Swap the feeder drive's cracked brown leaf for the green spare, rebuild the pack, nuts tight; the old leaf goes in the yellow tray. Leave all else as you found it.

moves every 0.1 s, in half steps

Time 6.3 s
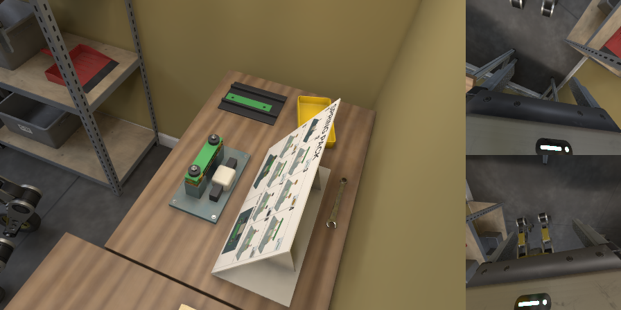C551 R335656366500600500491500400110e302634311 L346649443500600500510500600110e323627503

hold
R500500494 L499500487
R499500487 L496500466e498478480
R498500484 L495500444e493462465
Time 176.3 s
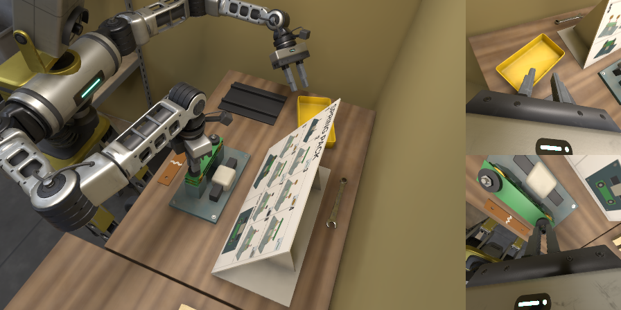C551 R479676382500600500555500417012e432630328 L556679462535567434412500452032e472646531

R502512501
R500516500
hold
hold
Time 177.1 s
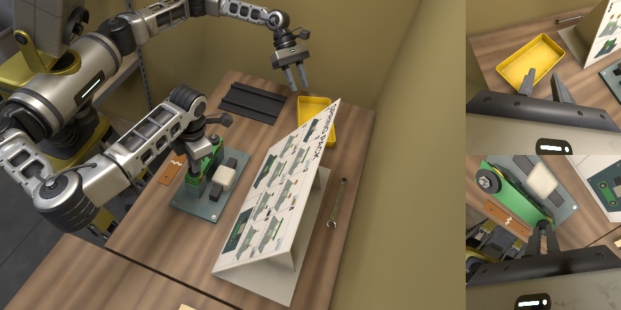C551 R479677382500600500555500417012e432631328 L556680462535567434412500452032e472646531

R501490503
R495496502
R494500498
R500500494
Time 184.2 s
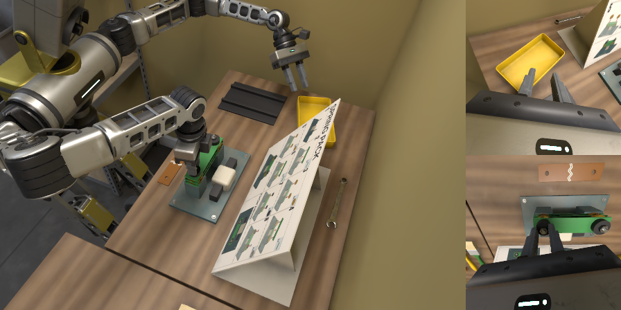C551 R479678382500600500508500600021e428614332 L556680462535567434412500452032e472646531

R500500500500384500500e506520491
R500500500500384500500
R500500500500384500500
R500502500500384500500
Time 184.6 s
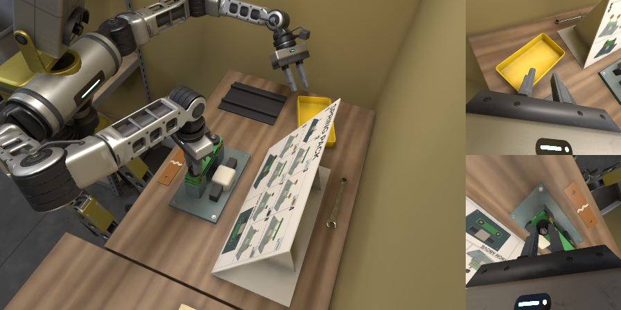C551 R479678382500600500429500570021e429619330 L556680462535567434412500452032e472646531

R500502500500384500500e505518493
R500500500500384500500
R499500502500384500500
R500500500500384500500
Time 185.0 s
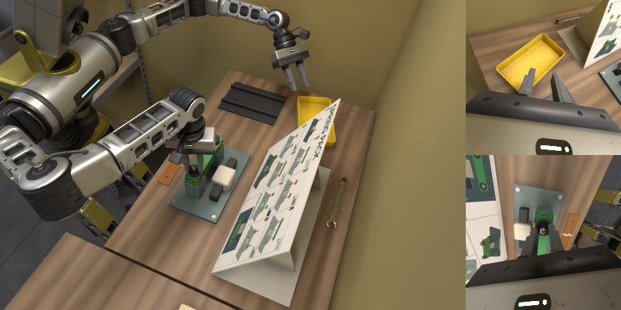C551 R479678382501600500400501490021e430623329 L556680462535567434412500452032e472646531

R500500500499384502500
R500500500499384502500e504512500
R500500500500384500500
R500500500500384500500
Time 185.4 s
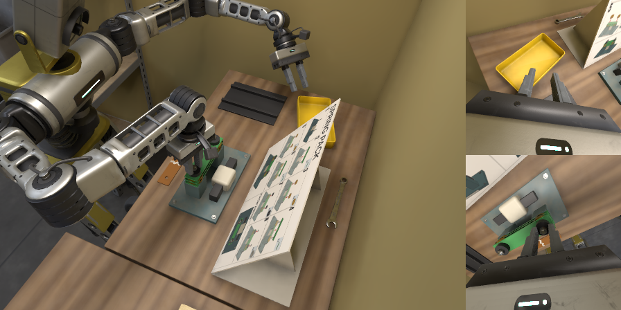C551 R479678382500600500443500418021e431627328 L556680462535567434412500452032e472646531

R500500500500384500500
R500500500500388500500
R500500500500424500500e502504501
R500500500500468500479
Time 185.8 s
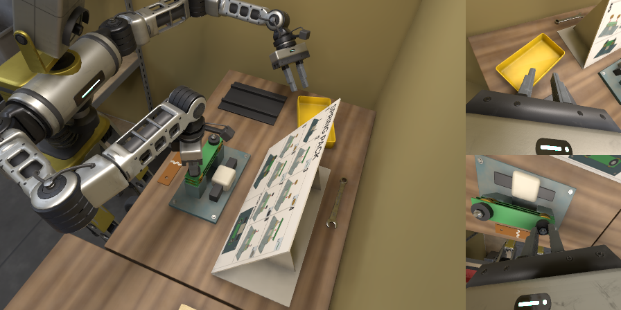C551 R479678382500600500515500401021e432630328 L556680462535567434412500452032e472646531

hold
hold
hold
R500500500500504500500
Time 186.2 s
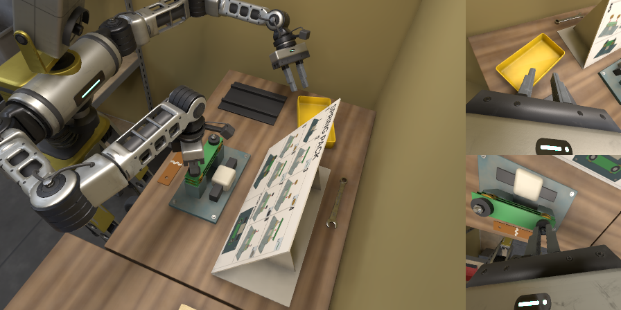C551 R479678382500600500518500402012e432630328 L556680462535567434412500452032e472646531

R500500500500540500500
R500500500500586500500
R500500500500610500500
R500500500500614500500
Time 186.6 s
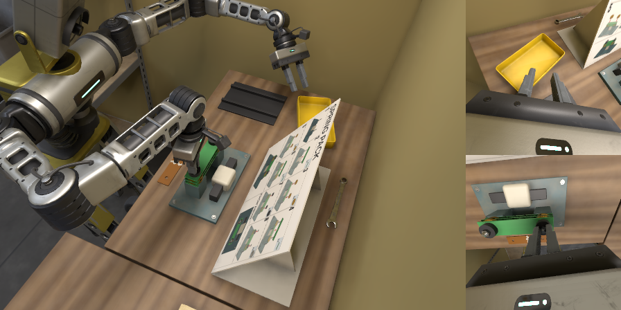C551 R479678382500600500466500406012e431628328 L556680462535567434412500452032e472646531

R500500500500616500500e494478504
R500500500500616500500
R500500500500616500500
R500500500500616500500
